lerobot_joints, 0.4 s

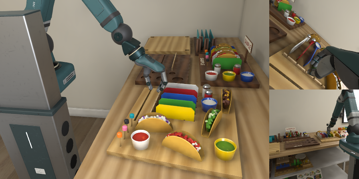R joints 97 17 127 0 0, 16 -486 94, 0 0 -100, -13 -99 0, 17, tips 15 31 125, 21 63 126, 4 63 126. Torso joints 618. Base. Camera -757 -583 495, 86 20 -46, 19 -98 -6
{"j1.pos": 97.1, "j2.pos": 16.9, "j3.pos": 126.7, "j4.pos": -0.3, "j5.pos": 0.3, "grip.pos": 18, "thumb_x.pos": 14.8, "thumb_y.pos": 30.9, "thumb_z.pos": 124.5, "index_x.pos": 20.8, "index_y.pos": 63.0, "index_z.pos": 125.5, "middle_x.pos": 3.7, "middle_y.pos": 62.9, "middle_z.pos": 125.5, "t1.pos": 617.8, "forward.pos": 0.0, "left.pos": 0.0, "turn_left.pos": 0.0}

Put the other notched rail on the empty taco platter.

{"j1.pos": 97.7, "j2.pos": 20.1, "j3.pos": 126.9, "j4.pos": -3.9, "j5.pos": -0.4, "grip.pos": 18, "thumb_x.pos": 14.8, "thumb_y.pos": 30.9, "thumb_z.pos": 124.6, "index_x.pos": 20.8, "index_y.pos": 63.4, "index_z.pos": 124.9, "middle_x.pos": 3.8, "middle_y.pos": 63.5, "middle_z.pos": 125.2, "t1.pos": 617.7, "forward.pos": -0.3, "left.pos": 0.0, "turn_left.pos": 0.0}
